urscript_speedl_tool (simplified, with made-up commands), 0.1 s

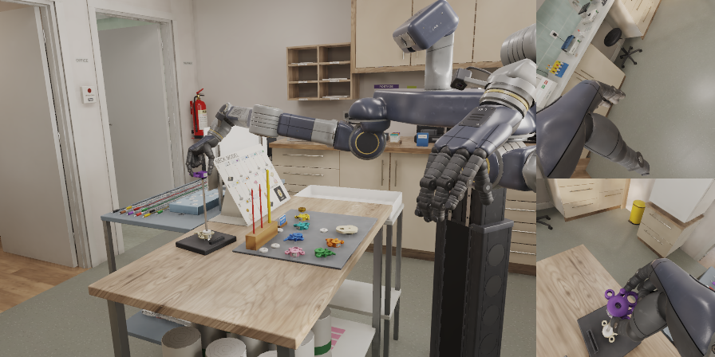R -246 303 1440, 5 91 -41, -100 3 -6, 26, tips 15 18 124, 15 74 125, 6 45 63, -10 42 56, -22 41 51. L 258 180 578, 0 100 0, 92 0 40, 96, tips 15 12 123, 21 -106 124, 4 -106 125, -13 -107 122, -28 -104 102. Base. Camera 565, -1 23 97, 100 4 0

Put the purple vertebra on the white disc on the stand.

right: speedl(in_tool([-0.001, -0.002, 0.011, 0.00, 0.00, 0.00]), a=5)
right: rq_move(226)
right: set_thumb([0.000, 0.000, 0.000])
right: set_index([0.000, 0.000, 0.000])
right: set_middle([0.000, 0.000, 0.000])
right: set_ring([0.000, 0.000, 0.000])
right: set_little([0.000, 0.000, 0.000])
left: speedl(in_tool([0.000, 0.000, 0.000, 0.00, 0.00, 0.00]), a=5)
left: rq_move(0)
left: set_thumb([0.000, 0.000, 0.000])
left: set_index([0.000, 0.000, 0.000])
left: set_middle([0.000, 0.000, 0.000])
left: set_ring([0.000, 0.000, 0.000])
left: set_little([0.000, 0.000, 0.000])
set_base([0.000, 0.000, 0.00])
